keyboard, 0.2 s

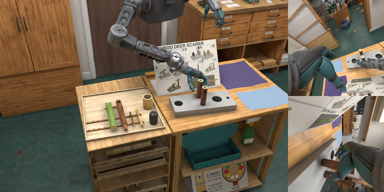R 305 958 1396, 25 62 -74, 94 3 35, 62, tips 15 8 124, 21 85 125, 4 85 125, -13 85 121. L 367 626 1570, 0 100 0, -54 0 84, 96, tips 15 12 123, 21 -106 124, 4 -106 125, -13 -107 122. Base. Camera 1786, -1 58 81, 100 2 0

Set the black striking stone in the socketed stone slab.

R> a3 r21 w10 x1
